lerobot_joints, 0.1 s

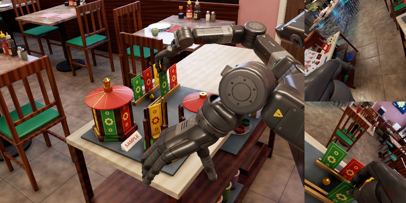R joints 134 67 -120 89 73 -65 49, 583 -473 151, 7 -3 -100, 91 -41 8, 0, tips 15 41 124, 23 54 125, 6 54 125, -9 40 63, -21 39 57. L joints 14 120 29 101 114 -79 25, 410 379 345, 0 0 -100, -100 0 0, 96, tips 15 12 123, 21 -106 124, 4 -106 125, -13 -107 122, -28 -104 102. Torso joints 194. Base. Camera 360 788 748, 19 -84 -51, -98 -18 -8
{"right_j1.pos": 134.2, "right_j2.pos": 66.6, "right_j3.pos": -119.9, "right_j4.pos": 88.8, "right_j5.pos": 73.2, "right_j6.pos": -64.5, "right_j7.pos": 49.5, "right_grip.pos": 0, "right_thumb_x.pos": 14.7, "right_thumb_y.pos": 41.0, "right_thumb_z.pos": 123.8, "right_index_x.pos": 23.1, "right_index_y.pos": 53.7, "right_index_z.pos": 125.4, "right_middle_x.pos": 5.8, "right_middle_y.pos": 53.8, "right_middle_z.pos": 125.1, "right_ring_x.pos": -9.5, "right_ring_y.pos": 40.0, "right_ring_z.pos": 63.4, "right_little_x.pos": -20.6, "right_little_y.pos": 39.0, "right_little_z.pos": 57.1, "left_j1.pos": 14.1, "left_j2.pos": 120.1, "left_j3.pos": 28.8, "left_j4.pos": 101.4, "left_j5.pos": 113.9, "left_j6.pos": -79.3, "left_j7.pos": 24.6, "left_grip.pos": 100, "left_thumb_x.pos": 15.0, "left_thumb_y.pos": 12.0, "left_thumb_z.pos": 123.1, "left_index_x.pos": 21.1, "left_index_y.pos": -105.6, "left_index_z.pos": 124.2, "left_middle_x.pos": 4.0, "left_middle_y.pos": -106.2, "left_middle_z.pos": 125.3, "left_ring_x.pos": -12.6, "left_ring_y.pos": -106.9, "left_ring_z.pos": 121.5, "left_little_x.pos": -28.2, "left_little_y.pos": -104.4, "left_little_z.pos": 102.2, "t1.pos": 193.7, "forward.pos": 0.0, "left.pos": 0.0, "turn_left.pos": 0.0}

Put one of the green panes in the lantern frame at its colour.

{"right_j1.pos": 136.5, "right_j2.pos": 65.2, "right_j3.pos": -117.5, "right_j4.pos": 88.2, "right_j5.pos": 75.2, "right_j6.pos": -68.0, "right_j7.pos": 47.6, "right_grip.pos": 0, "right_thumb_x.pos": 22.8, "right_thumb_y.pos": 84.3, "right_thumb_z.pos": 94.5, "right_index_x.pos": 17.7, "right_index_y.pos": 29.5, "right_index_z.pos": 112.4, "right_middle_x.pos": 3.8, "right_middle_y.pos": 30.8, "right_middle_z.pos": 110.1, "right_ring_x.pos": -9.5, "right_ring_y.pos": 40.2, "right_ring_z.pos": 61.2, "right_little_x.pos": -20.0, "right_little_y.pos": 39.2, "right_little_z.pos": 55.0, "left_j1.pos": 14.1, "left_j2.pos": 120.1, "left_j3.pos": 28.8, "left_j4.pos": 101.4, "left_j5.pos": 113.9, "left_j6.pos": -79.3, "left_j7.pos": 24.6, "left_grip.pos": 100, "left_thumb_x.pos": 15.0, "left_thumb_y.pos": 12.0, "left_thumb_z.pos": 123.1, "left_index_x.pos": 21.1, "left_index_y.pos": -105.6, "left_index_z.pos": 124.2, "left_middle_x.pos": 4.0, "left_middle_y.pos": -106.2, "left_middle_z.pos": 125.3, "left_ring_x.pos": -12.6, "left_ring_y.pos": -106.9, "left_ring_z.pos": 121.5, "left_little_x.pos": -28.2, "left_little_y.pos": -104.4, "left_little_z.pos": 102.2, "t1.pos": 193.8, "forward.pos": -0.1, "left.pos": -0.1, "turn_left.pos": 0.0}
